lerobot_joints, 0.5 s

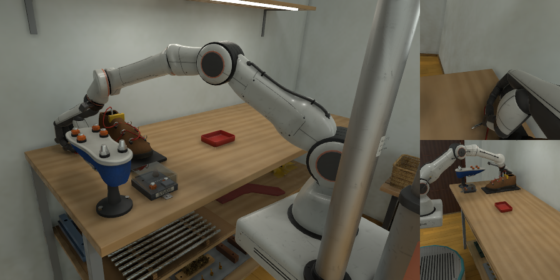R joints -28 53 56 6 41 -37, 772 437 3, 1 0 -100, 72 69 1, 0, tips 24 53 154, 28 70 156, 9 64 89, -14 61 79, -31 59 72. Torso joints 390. Base. Camera -253 597 445, 75 -55 -37, -58 -82 4
{"j1.pos": -27.6, "j2.pos": 52.8, "j3.pos": 56.4, "j4.pos": 6.0, "j5.pos": 40.9, "j6.pos": -37.1, "grip.pos": 0, "thumb_x.pos": 24.3, "thumb_y.pos": 53.5, "thumb_z.pos": 154.4, "index_x.pos": 27.5, "index_y.pos": 70.4, "index_z.pos": 156.1, "middle_x.pos": 9.4, "middle_y.pos": 63.7, "middle_z.pos": 89.2, "ring_x.pos": -14.3, "ring_y.pos": 61.2, "ring_z.pos": 79.4, "little_x.pos": -31.5, "little_y.pos": 59.2, "little_z.pos": 72.3, "t1.pos": 389.6, "forward.pos": 0.0, "left.pos": 0.0, "turn_left.pos": 0.0}

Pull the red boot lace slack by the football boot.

{"j1.pos": -27.6, "j2.pos": 52.8, "j3.pos": 56.4, "j4.pos": 6.0, "j5.pos": 40.9, "j6.pos": -37.1, "grip.pos": 0, "thumb_x.pos": 25.2, "thumb_y.pos": 57.6, "thumb_z.pos": 152.7, "index_x.pos": 28.2, "index_y.pos": 66.2, "index_z.pos": 153.6, "middle_x.pos": 9.4, "middle_y.pos": 63.8, "middle_z.pos": 89.2, "ring_x.pos": -14.5, "ring_y.pos": 61.6, "ring_z.pos": 79.2, "little_x.pos": -30.3, "little_y.pos": 59.2, "little_z.pos": 72.7, "t1.pos": 389.6, "forward.pos": 0.1, "left.pos": 0.0, "turn_left.pos": 0.0}
